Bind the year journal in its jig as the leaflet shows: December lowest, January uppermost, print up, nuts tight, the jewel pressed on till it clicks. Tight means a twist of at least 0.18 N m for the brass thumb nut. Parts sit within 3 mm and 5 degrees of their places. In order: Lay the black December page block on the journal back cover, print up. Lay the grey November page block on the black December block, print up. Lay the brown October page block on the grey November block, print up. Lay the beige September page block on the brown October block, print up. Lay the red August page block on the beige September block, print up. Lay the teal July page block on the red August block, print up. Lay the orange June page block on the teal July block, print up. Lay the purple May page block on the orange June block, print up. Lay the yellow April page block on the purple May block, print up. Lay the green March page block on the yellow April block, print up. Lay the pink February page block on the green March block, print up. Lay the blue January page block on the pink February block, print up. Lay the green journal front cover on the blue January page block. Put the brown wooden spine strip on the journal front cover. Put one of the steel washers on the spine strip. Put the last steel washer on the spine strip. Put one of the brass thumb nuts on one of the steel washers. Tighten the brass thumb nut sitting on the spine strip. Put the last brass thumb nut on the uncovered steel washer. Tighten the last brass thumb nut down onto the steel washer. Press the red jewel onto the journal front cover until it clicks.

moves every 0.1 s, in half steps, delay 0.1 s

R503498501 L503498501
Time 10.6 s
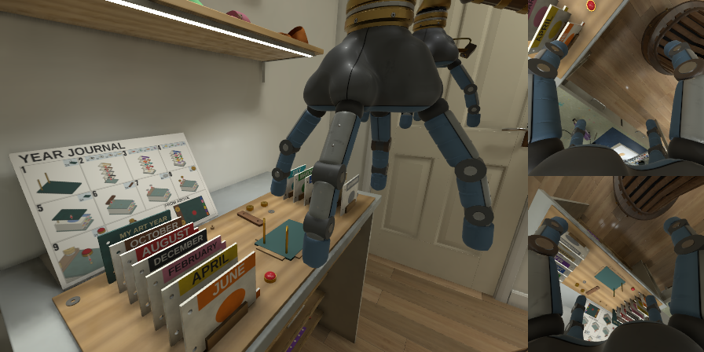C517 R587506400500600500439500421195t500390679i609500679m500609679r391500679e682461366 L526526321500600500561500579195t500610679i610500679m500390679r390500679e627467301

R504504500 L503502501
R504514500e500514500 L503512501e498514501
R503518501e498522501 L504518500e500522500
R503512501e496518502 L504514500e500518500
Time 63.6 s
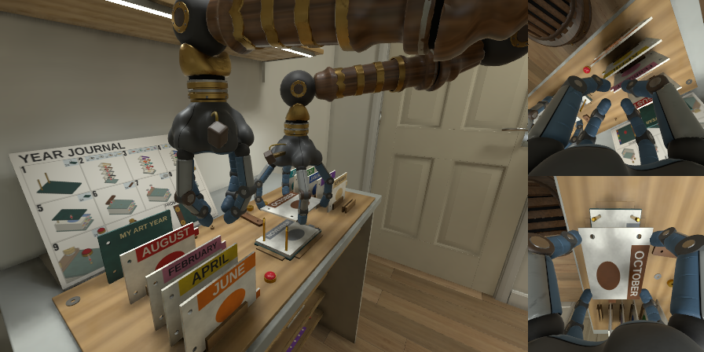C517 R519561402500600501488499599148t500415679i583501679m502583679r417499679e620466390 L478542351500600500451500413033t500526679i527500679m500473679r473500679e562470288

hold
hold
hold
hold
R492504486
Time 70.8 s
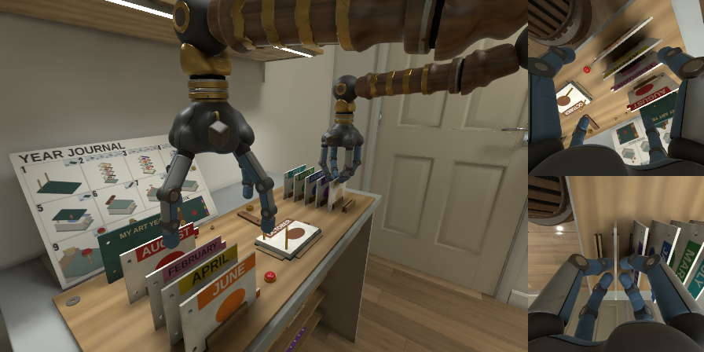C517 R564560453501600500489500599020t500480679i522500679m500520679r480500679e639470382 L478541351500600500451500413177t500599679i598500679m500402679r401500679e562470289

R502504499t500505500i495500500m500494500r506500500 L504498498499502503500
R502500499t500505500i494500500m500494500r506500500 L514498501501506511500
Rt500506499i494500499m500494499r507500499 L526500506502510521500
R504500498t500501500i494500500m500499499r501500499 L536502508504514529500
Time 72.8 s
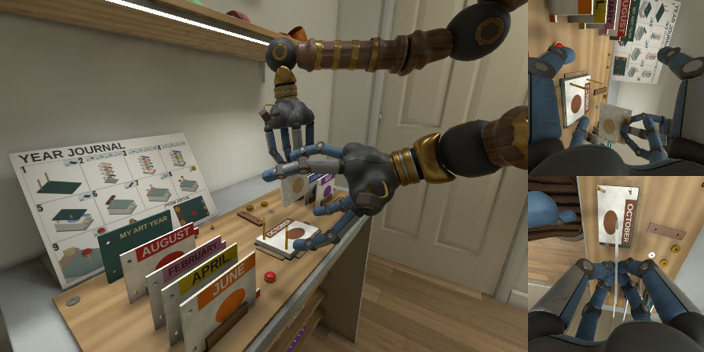C517 R517539414515599492482510598004t500488678i513501678m501512679r489499678e612462400 L518543372419539543442438447177t500599679i598500679m500402679r401500679e578466248

R449468425487492489500i481497488m497479487r519503488 L539498577502508517500
R465474439490494490500 L505492568500504509500
R476480459492496493500 L476488553
R489490479 L466488539500502500500
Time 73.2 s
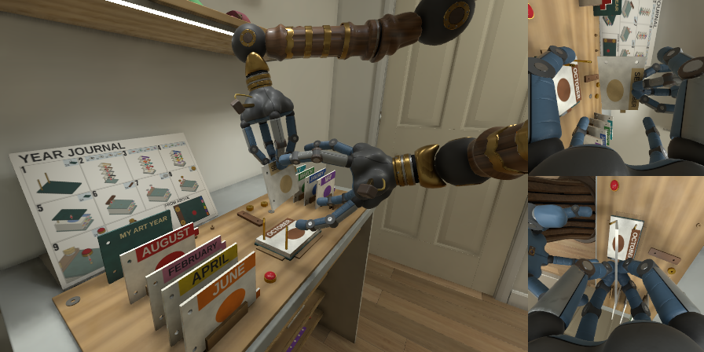C517 R507533400525596487478519596004t500488678i513501678m501512679r489499678e595454402 L523541387417529548447432449177t500599679i598500679m500402679r401500679e576469262

L470492525
R504498498 L483494511
hold
Rt500514492m496479487r519504488
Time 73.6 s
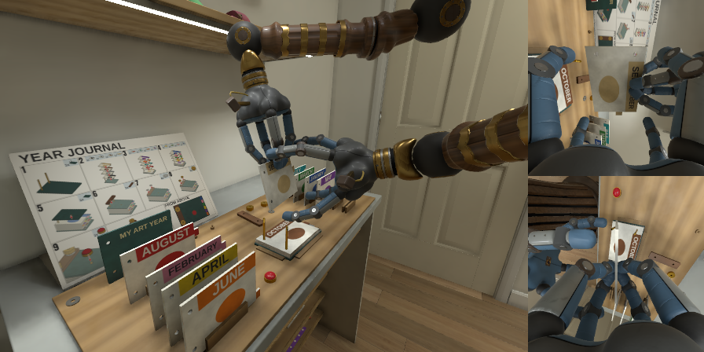C517 R506532398525596485477521595004t500488678i513501678m501512679r489499678e592453402 L517540392417529548447432450177t500599679i598500679m500402679r401500679e575470267

hold
L500500500t500497500i498500500m500503500r503500500
L488506507t500495500i496500500m500505500r505500500
L474512511r505500500
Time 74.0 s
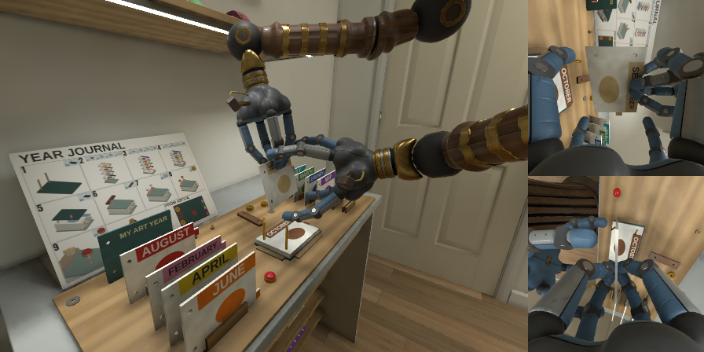C517 R506532398525596485477521595004t500488678i513501678m501512679r489499678e592453402 L517540392417529548447432450174t500597679i597500679m500403679r403500679e575470267

L471512513500502500500t500497500i496500500m500505500r505500500
L474510511i496500500m500505500r505500500
L487506505t500498500i496500500m500505500r505500500
L498500501t500498500i496500500m500505500r506500500
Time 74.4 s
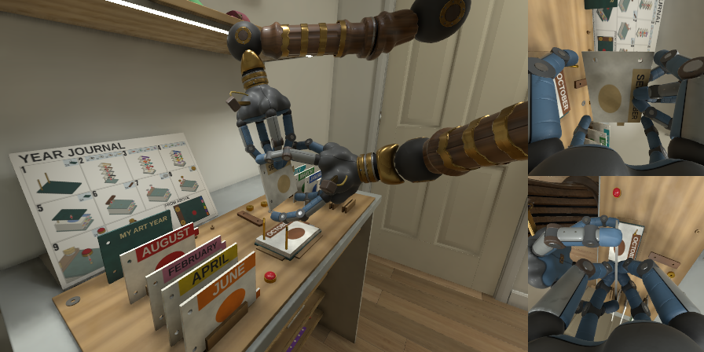C517 R506532398525596485477521595004t500488678i513501678m501512679r489499678e592453402 L511543395418529549446432450163t500593679i592500679m500410679r409500679e574470270

Lt500497500i496500500m500505500r506500500
Ri481496488r519505488 Lt500497499i496500499m500505500r501500500
Lt500496500i496500500m500505500
Lt500502500i495500500m500501500
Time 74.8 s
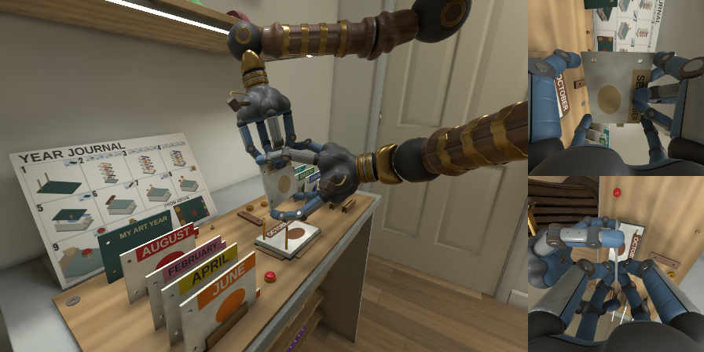C517 R506532398525596485477521595004t500488678i513501678m501512679r489499679e592453402 L511543395418529549446432450155t500590679i587500679m500415679r412500678e574470271

Li494500500
Lm500499500
Li499500500
Rt500514491i481495488m495479487r519506488 Lt500493500i495500500m500506500r506500501
Lt500489500i490500500m500511500r512500501
Lt500488500i486500500m500515500r516500501
Lr515499501
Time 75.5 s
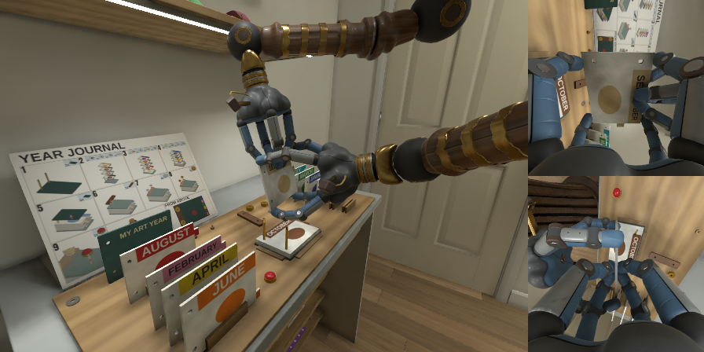C517 R506532398525596485477521595004t500488678i513501678m501512679r489499679e592453402 L511543395418529549446432450151t500589679i581499678m501418679r413501679e574470271

Lt500492501i486503501m497510501r514497501
Li486505501r512495501
Li487505500m495508500r512494500
Rt500511494i485496491m496484491r514504492
R502496499t500504498i495499497m498495497r505502497 Li488506500r512493500
R500492500t500499500i501500500m500501500r499500500
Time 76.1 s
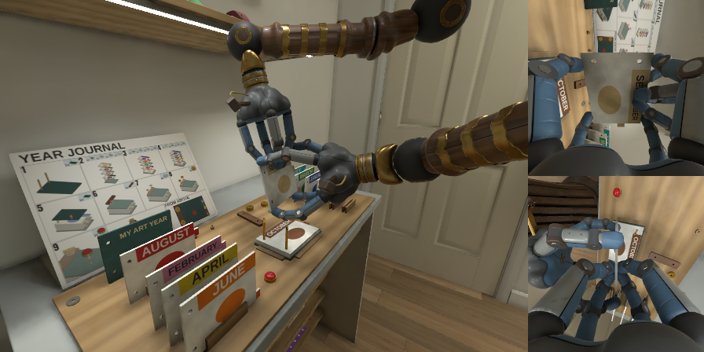C517 R506532398525596485477521595005t500488679i513501678m501512679r488499679e592453402 L511543395418529549446432450146t500586679i580498679m503421679r415503679e574470271

R496476502503500505500t500499500i501500500m500501500r499500500 Li488507499m494509500
R492456506506500511500t500498499i501499499m500501499r499500499
R492438511510500515500t500498499i502499499m500501499r498500499 Li489508499r512492500
R497432520512502518500t500495500i505500500m499506500r494501500 L502498499498500501500
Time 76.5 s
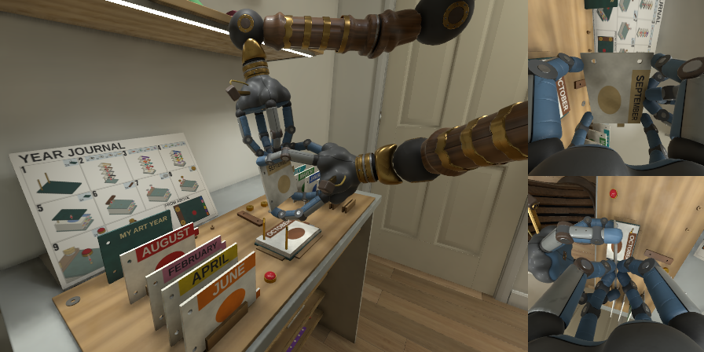C517 R504526400520597488476516596009t500485678i515501678m501514679r487499678e594454402 L510543395418529549446432450146t500586679i580498679m503421679r415502679e574470271

R523450542510506515500t500489500i511500500m499512500r488501500
R550470564508512511500i510500501r489501501 L503498501499500498500
R563484575507514510500 L505500504493502488500i488508500m492509500r512492500
R566488576506514508500t500498501 L507500505484502479500
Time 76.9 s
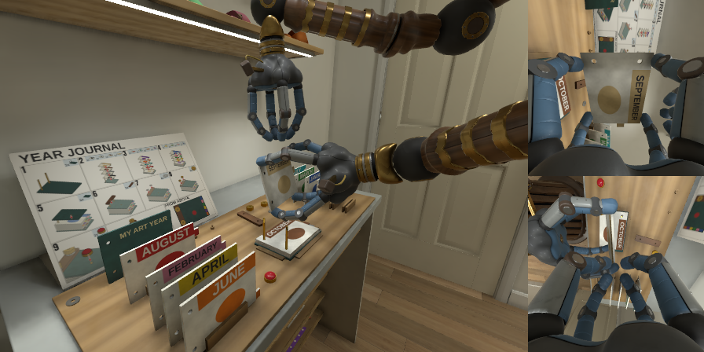C517 R508516408509599494480508598028t500476678i524501678m501523678r477500678e605459401 L510543395418530549446432451146t500586679i581498679m503421679r415502679e574470271

R565492570507514505500t500499501 L507502505479502470500
R560494561507512505500i501499500r499500500 L509504509477502465500
R563504550506512503500 L508504511476504463500
R569516540504512503500 L508506511475504461500
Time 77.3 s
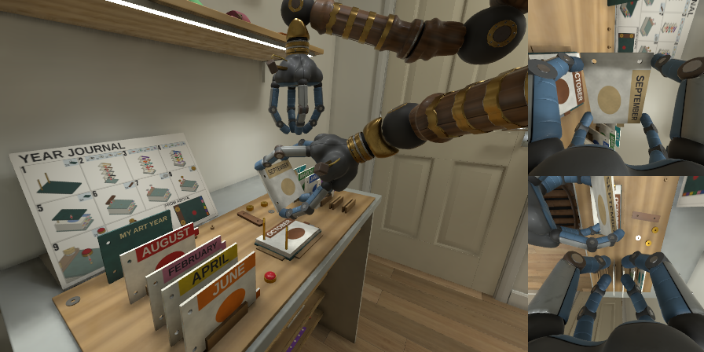C517 R523514425501600498490502600033t500474679i527500679m501526679r474500679e619464397 L513545397429556543429440463146t500586679i581499679m503420679r415501679e575470269

R573528531504512503500 L508510511471504459500
R581540520503514501500 L509512513469504455500t501492500m491509500
R585548511502514499500 L510516515467506452500
R585552507502514499500 L510524515466506450500
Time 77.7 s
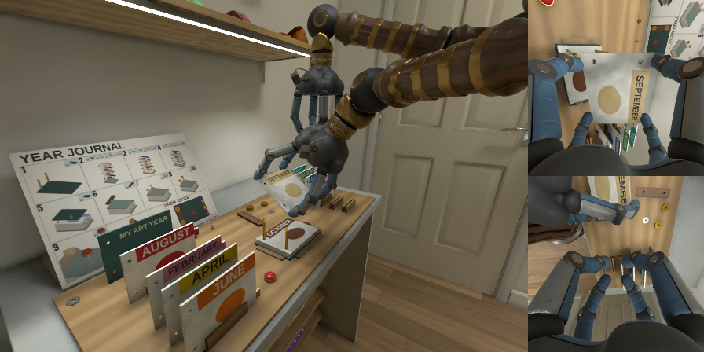C517 R539521431499600499500501600033t500473679i527500679m501526679r473500679e631469388 L515549399453583530412458476146t500586679i581498679m503420679r415501679e573470277

R587552506501514497500 L508530514466504450500
R587552506501514497500 L507536512467504452500
R582550506502514499500 L506538511470504457500
R579546508502514499500 L506528508477502469500
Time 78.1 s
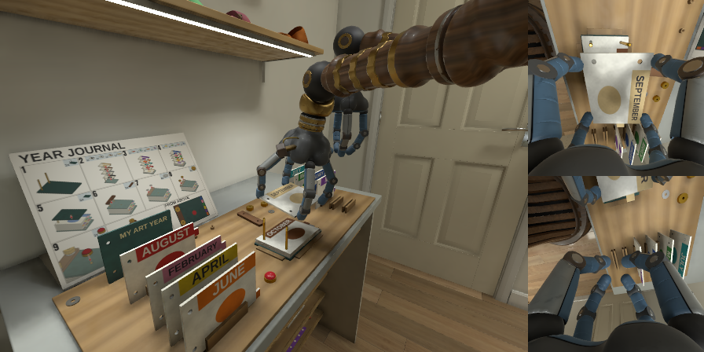C517 R558533434500600499511501599033t500473679i527500679m501526679r473500679e642470375 L518557402486599510402488487146t500586679i581498679m502420679r415501679e566469297

R571540505502512499500 L504516503485500481500
R555530500502508499500 L504508498492500489500
R536518499502506499500
R517508498 L500500496
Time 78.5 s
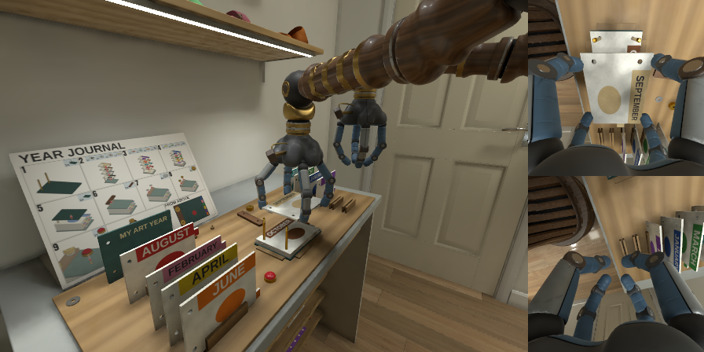C517 R572541435500600500519501598033t500473679i527500679m501526679r473500679e648470365 L520561403500600500401500488146t500586679i581498679m502420679r415501679e560466310

R504502498
hold
R499498498
hold
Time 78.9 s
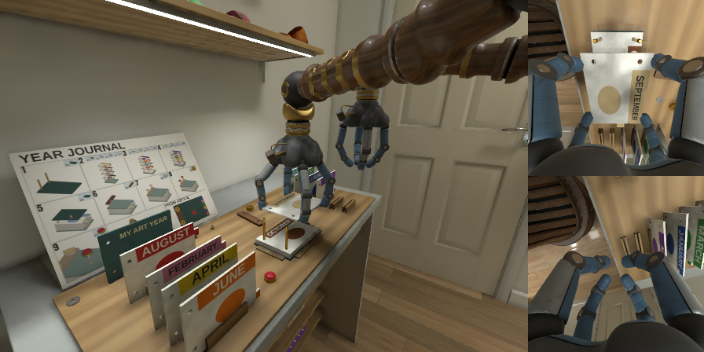C517 R573542435500600500520500598033t500473679i527500679m501526679r473500679e649470364 L519561403500600500401500488146t500586679i581498679m502420679r415501679e560466310

hold
R500498496
R500498496
hold
R501498497
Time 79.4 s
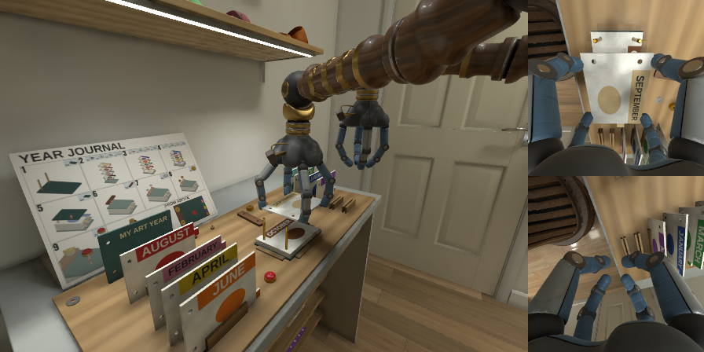C517 R573542435500600500520500598033t500473679i527500679m501526679r473500679e649470363 L519561403500600500401500488146t500586679i581498679m502420679r415501679e560466310

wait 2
L493500488
L482504475
L480510472
L486512478
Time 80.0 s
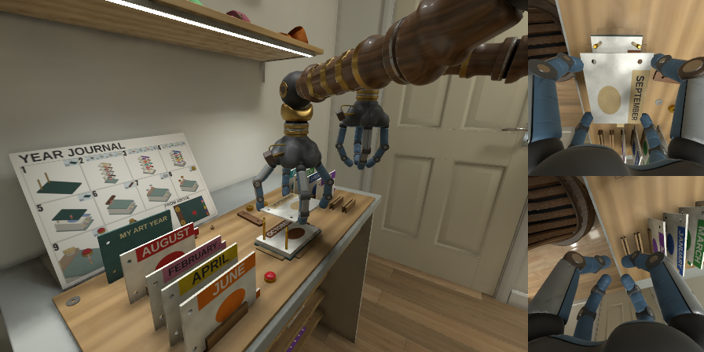C517 R573542435500600500520500598033t500473679i527500679m501526679r473500679e649470363 L518561402499600500401499488146t500586679i581498679m502420679r415501679e560466309

L492510489
L495510496
L499512498
L502518499
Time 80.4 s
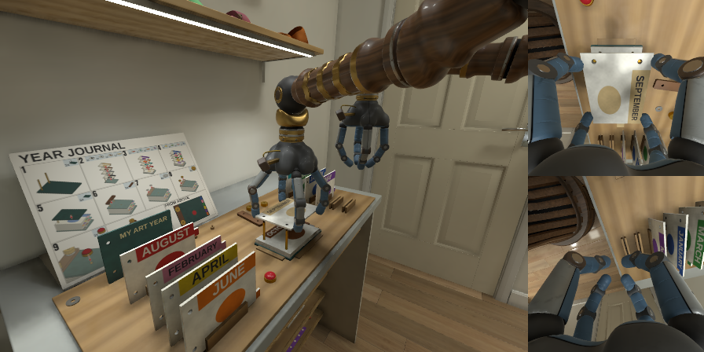C517 R573542435500600500520500598033t500473679i527500679m501526679r473500679e649470363 L515564398500600500401500488146t500586679i581498679m502420679r415501679e560466308

L502534499
L501548497
L501550497
L501540497502500499500
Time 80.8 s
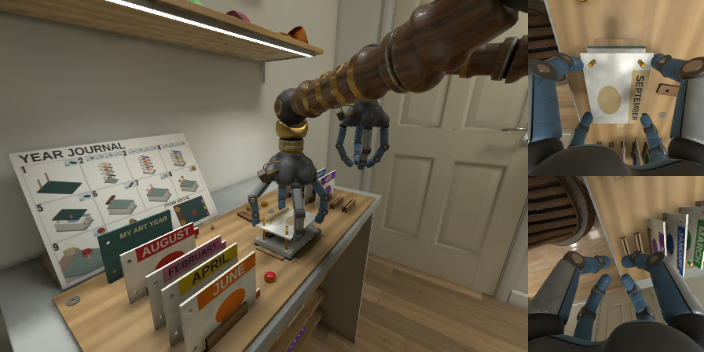C517 R573542435500600500520500598033t500473679i527500679m501526679r473500679e649470363 L515572398500600499401500488146t500586679i581498679m502420679r415501679e558466310

L501524497
hold
L502498499
hold
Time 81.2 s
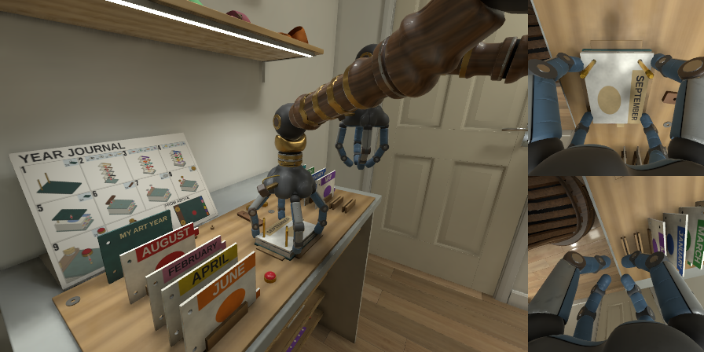C517 R573542435500600500520500598033t500473679i527500679m501526679r473500679e649470363 L515578398500600500401500488146t500586679i581498679m502420679r415501679e557465313

Lt501493500i489504500m496509500r511496500
Lt500497500i495503500m496504500r505497500
L501496497t500501500i500501500m500499500r499500500
L501492497i501501500
L501486497t500502500i502501500m500498500r498499500
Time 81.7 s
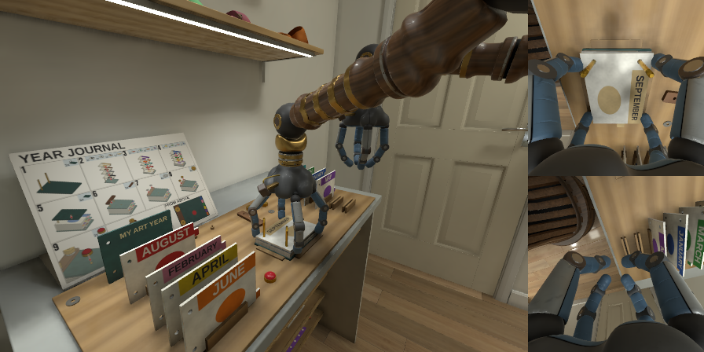C517 R573542435500600500520500598033t500473679i527500679m501526679r473500679e649470363 L515578398500600500401500488148t500587679i581498679m503420679r414502679e557465312

L501472497t500502500i502501500m499498500r498499500
L501456497t500504500i504501500m499496500r496499500
L501462497t500508500i512502500m498488500r491499500
Lt500504500i509501500m498490500r494499500
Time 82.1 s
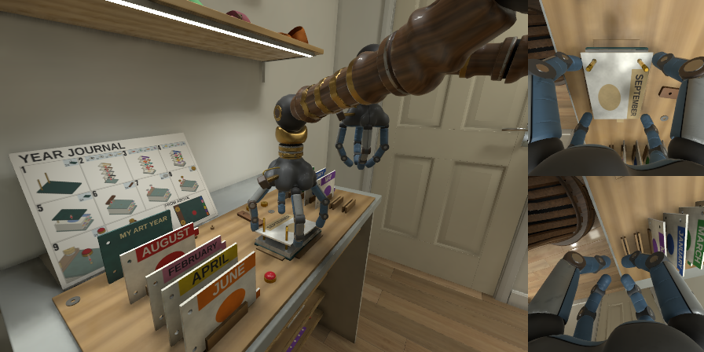C517 R573542435500600500520500598033t500473679i527500679m501526679r473500679e649470363 L515572398500600500401500488153t500590679i584498679m503417679r412502679e559466310

Lt500501500i505501500r498499500
Lt500498500
Lr501499500
L502498499m499500500
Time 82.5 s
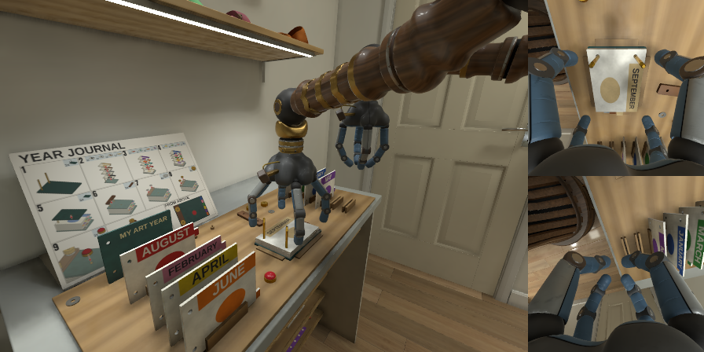C517 R573542435500600500520500598033t500473679i527500679m501526679r473500679e649470363 L515570398500600500401500488166t500594679i593500679m501407679r406501679e559466309

Rt500496500i503500500m499504500r496500500 L502492499t500495500i496500500m499504500r504500500
Rt500491500i509500500m499510500r491500500 L502478499t500489500i490500500m499509500r509500500
Rt500486500i514500500m500515500r486500500 L501460497t500489500i488500500m500512500r512500500
Rt500484500i517500500m500517500r483500500 L495442496500496500500t500492500i488500500m500512500r512500500
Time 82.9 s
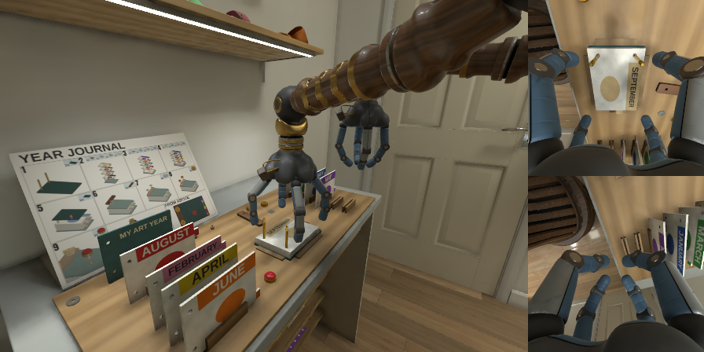C517 R573542435500600500520500598041t500469679i530500679m500530679r470500679e649470363 L515568398500600500401500488156t500588679i588500679m500411679r411500679e559466309

Rt500483500i518500500m500518500r482500500 L484432491500488500500t500496500i488500500m500512500r512500500
Rt500483500i518500500m500518500r482500500 L459440483500474500500t500496500i488500500m500512500r512500500
Rt500483500i518500500m500518500r482500500 L441456475499460498500t500495500i488500500m500512500r512500500
Rt500483500i518500500m500518500r482500500 L429474470499452498500t500492500i488500500m500512500r512500500
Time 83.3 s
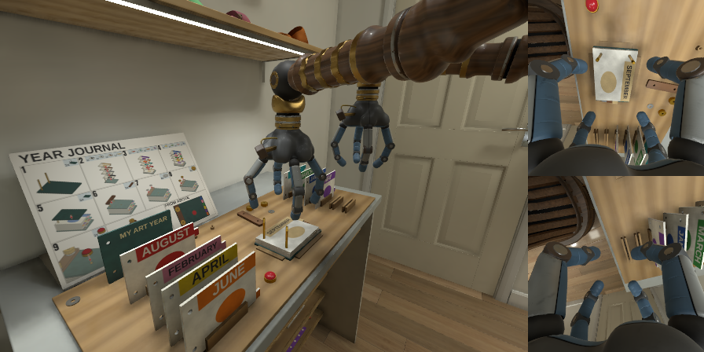C517 R573542435500600500520500598084t500448679i551500679m500551679r449500679e649470363 L511555396500600501402500478133t500579679i573500679m500427679r426500679e560467305

Rt500483500i518500500m500518500r482500500 L427486469498450501500t500491500i488500500m500512500r512500500
Rt500483500i518500500m500518500r482500500 L427490469498450501500t500489500i488500500m500512500r512500500
Rt500483500i518500500m500518500r482500500 L428490471500450500500t500488500i488500500m500512500r512500500
Rt500483500i518500500m500518500r482500500 L427490469500450500500t500488500i488500500m500512500r512500500
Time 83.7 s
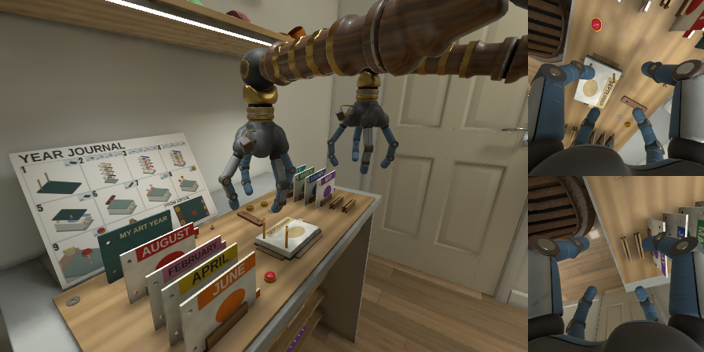C517 R572542435500600500520500598129t500425679i573500679m500574679r427500679e649470363 L495552390500600500417500444107t500568679i559500679m500441679r440500679e556466306

Rt500483500i518500500m500518500r482500500 L429490470498450501500t500488500i488500500m500512500r512500500
Rt500487500i514500500m500514500r486500500 L428490471499450503500t500488500i488500500m500512500r512500500
Rt500492499r492500499 L428492468499450503500t500488500i488500500m500512500r512500500
L433494463501450502500t500488500i488500500m500513500r512500500
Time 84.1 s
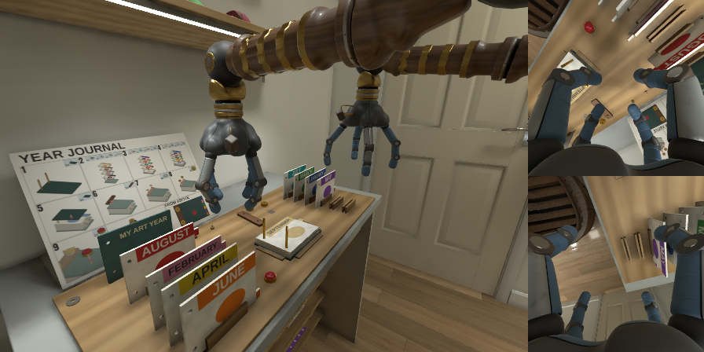C517 R573542435500600500520500598173t500403680i596500679m500596679r404500680e649470363 L479550384500600500445500417076t500552679i544500679m500456679r455500679e551465309

L436498457500450500500t500488500i495500500m500506500r507500500
Rt500501500 L442504447498450501500t500488500i495500500m500506500r506500500
Rt500501500 L448506441499452503500t500497499i494500498m500506498r506500498
L462514437501456502500t500499500i499500500m500502500r501500500
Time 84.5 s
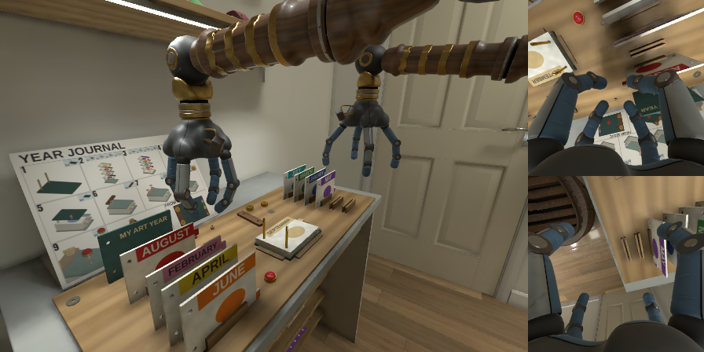C517 R573542435500600500520500598178t500401679i599500679m500599679r401500679e649470363 L464550375500600500480500402050t500536679i534500679m500466679r466500679e545463311

L471516441501464502500t500496500i499500500m500501500r501500500
L483512455498474501500t500491497i490500495m500511495r511500495
L489506472498484501500t500499500i500501500m501500500r500500501
Lt500499500i499500500m500501500r501500500
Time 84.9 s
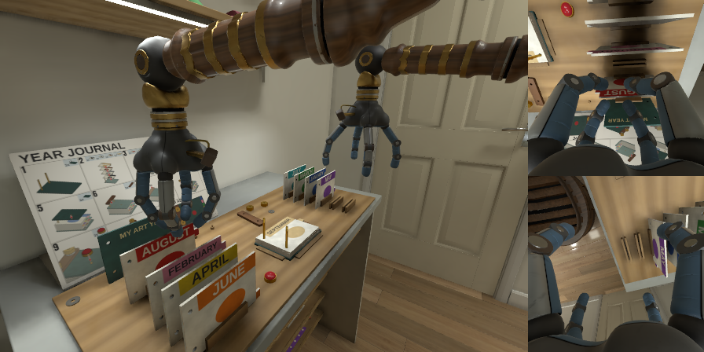C517 R573542435500600500520500598177t500401679i599500679m500599679r401500679e649470363 L457553363500600500508500400039t500531678i529500677m500472678r471500678e544463308

L501498497500498500500t500494498i492500497m500508497r508500497
Lt500500501i502500502m500497502r498500501
L502498499m500494502
hold
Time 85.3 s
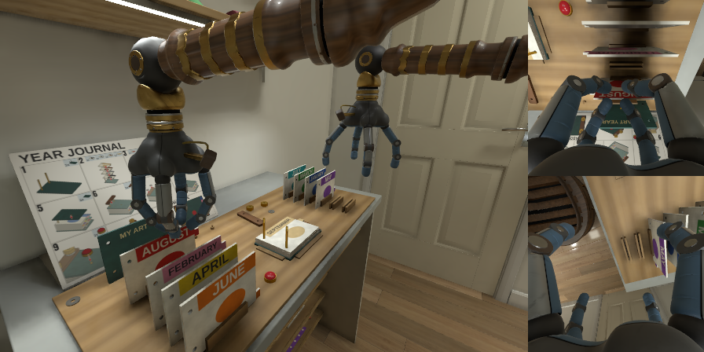C517 R572542435500600500520500598177t500401679i599500679m500599679r401500679e649470363 L456553361500600500512500401030t500527677i524500676m500477676r476500676e544463308

Li503500501r497500501
Lm500499500
hold
R503500501
hold
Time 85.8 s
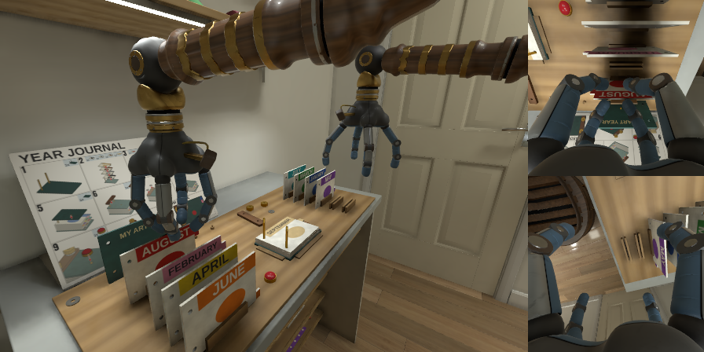C517 R573542435500600500520500598177t500401679i599500679m500599679r401500679e649470363 L456553361500600500512500401042t500531679i531500679m500469679r470500679e544463308

hold
L484500495t500499500i498500500m500501500r501500500
L466504491501500502500t500495500i494500500m500505500r505500500e476488522
L460512489t500495500
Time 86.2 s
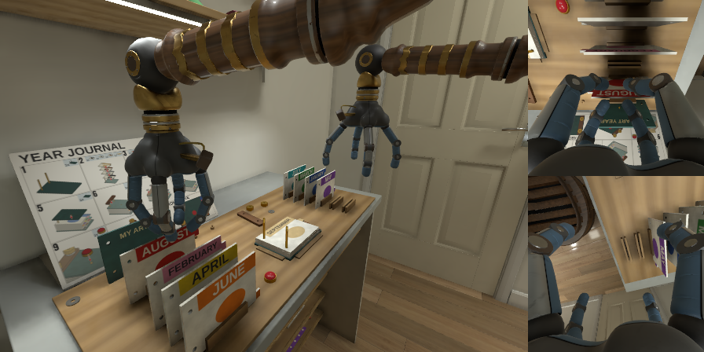C517 R573542435500600500520500598177t500401679i599500679m500599679r401500679e649470363 L454554361500600500512500401041t500530679i530500679m500470679r470500679e543463308

L468522490t500495500i494500500m500505500r505500500
L483528493t500495500i494500500m500505500r505500500
L496528497t500495500i494500500m500505500r505500500
L504518498t500495500i494500500m500505500r506500500
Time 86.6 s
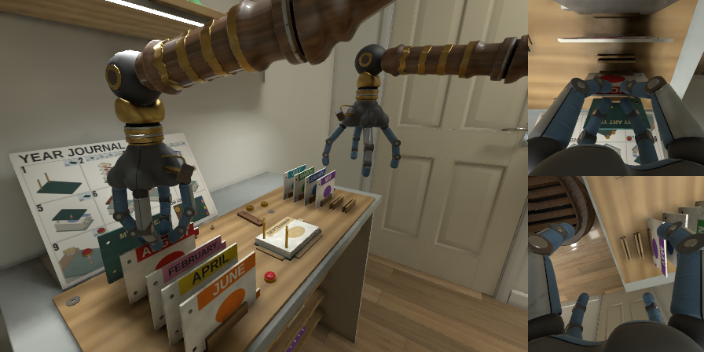C517 R572542435500600500520500598177t500401679i599500679m500599679r401500679e649470363 L448559359500600500512500401027t500523679i522500680m500476679r476500679e537460312

R500498496 L504506498t500495500i493500500m500505500r506500500
R486496487501498502500e491500500 Lt500495500i493500500m500505500r506500500
R467494477502496504500 Lt500495500i493500499m500506500r506500500
R453492468501494506500 L501500497t500494500i493500499m500506500r506500500
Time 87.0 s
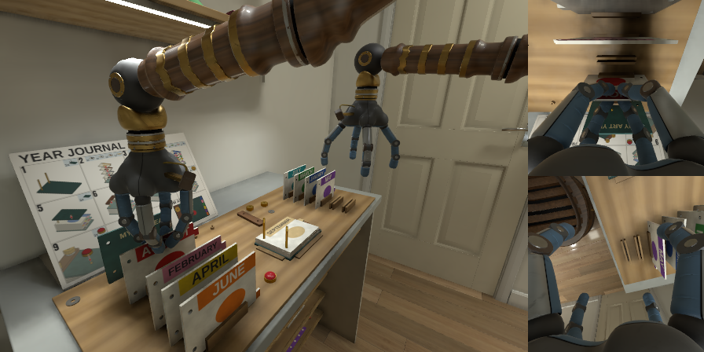C517 R570541433499600500519500598177t500401679i599500679m500599679r401500679e649470363 L448561359500600500512500401015t500517679i515500680m500482679r483500680e537460313

R446490463502492508500 L501496497t500494500i498500499m500506500r502500499
R444490464502490508500 L502478499t500499499i496500498m500503498r504500498
R443490462502490508500 L506456503t500494495i488500493m500511493r512501493
R446488463503492510500 L521448523t500489493i481499489m501517489r519501489
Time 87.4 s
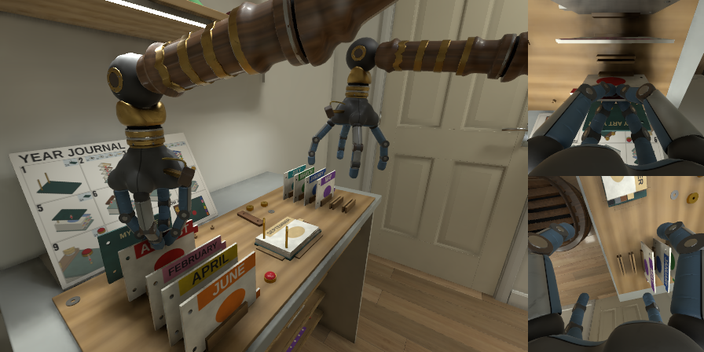C517 R558540426495600502512499599177t500401679i599500679m500599679r401500679e648470364 L448558359499600500512500401009t500514679i513501680m499485680r485499680e538460312

R446488463503490510500 L539450547t500486491i478499485m502520487r522501486
R443490462506484515500 L555458566i479498486m502519488r520502487
R446490463507478521500 L564468577r520502488
R454490465509470529500 L568472581t500488493i480498487
